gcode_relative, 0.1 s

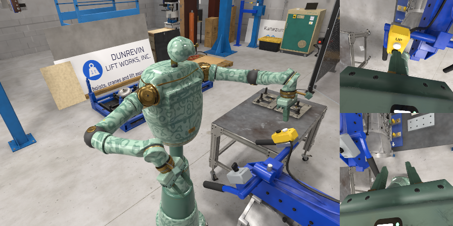R 449 -396 731, 46 29 -84, 15 -96 -25, 45. L 567 215 809, 15 0 -99, -5 -100 -1, 0. Base. Camera 830 -812 1418, -63 58 -52, 70 71 -4

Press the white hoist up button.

T2 G91 G1 X2.2 Y-0.6 Z-9.4 A0.1 B0.7 C-0.5 S0.0
